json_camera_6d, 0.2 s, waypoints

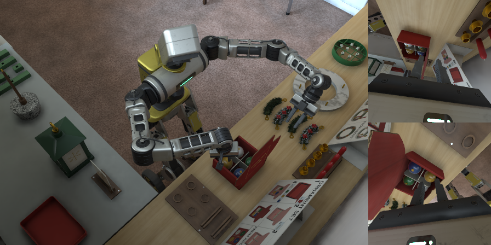R 169 151 1423, 13 46 88, -99 6 12, 26. L 464 0 1462, -40 78 47, 71 59 -39, 30. Base. Camera 2299, -1 -54 -84
{"right": {"position": [0.169, 0.151, 1.423], "rotation": [-0.002, 0.885, -0.466, -0.991, 0.060, 0.118], "gripper": 0.026}, "left": {"position": [0.464, 0.000, 1.462], "rotation": [0.583, -0.179, 0.793, 0.707, 0.593, -0.386], "gripper": 0.030}, "base": [0.000, 0.000, 0.000]}

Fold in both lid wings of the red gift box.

{"right": {"position": [0.164, 0.163, 1.394], "rotation": [-0.189, 0.917, -0.351, -0.968, -0.114, 0.224], "gripper": 0.030}, "left": {"position": [0.452, 0.012, 1.458], "rotation": [0.583, -0.180, 0.792, 0.707, 0.593, -0.385], "gripper": 0.030}, "base": [0.000, 0.000, 0.000]}
